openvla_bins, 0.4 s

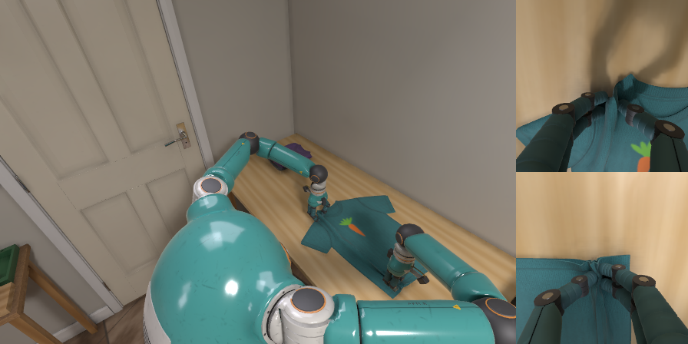R 452 369 894, 11 80 59, -85 38 -37, 1, tips 0 -15 145, 12 3 147, -12 3 147. L 258 195 1170, 12 80 59, 85 -39 35, 14, tips 0 29 145, 12 0 147, -12 -3 146. Base. Camera 1654, -12 -80 -59

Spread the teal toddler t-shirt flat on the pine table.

128 128 128 128 128 128 0 128 143 118 128 117 121 128 116 120 128 128 128 128 128 128 0 128 104 119 128 145 118 128 142 119 128 128 128
